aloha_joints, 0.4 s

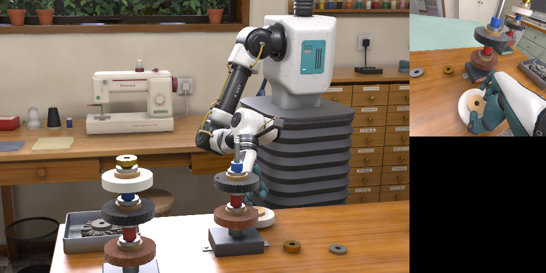R joints 2 27 115 5 -76 71, 477 -373 54, 32 25 -91, 61 -79 0, 33, tips 16 13 109, 15 80 110, 6 43 74, -10 40 66, -21 39 60. Torso joints 358. Base. Camera 1610 -899 551, -92 31 -25, 32 95 0
[0.037, 0.469, 1.999, 0.082, -1.330, 1.231, 0.35, 0.016, 0.013, 0.109, 0.015, 0.080, 0.110, 0.006, 0.043, 0.074, -0.010, 0.040, 0.066, -0.021, 0.039, 0.060, 0.358, 0.000, 0.000, 0.000]

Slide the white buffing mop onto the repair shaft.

[0.026, 0.456, 1.970, 0.069, -1.291, 1.226, 0.35, 0.016, 0.013, 0.109, 0.016, 0.081, 0.110, 0.006, 0.043, 0.074, -0.010, 0.040, 0.065, -0.021, 0.039, 0.060, 0.358, 0.000, 0.000, 0.000]
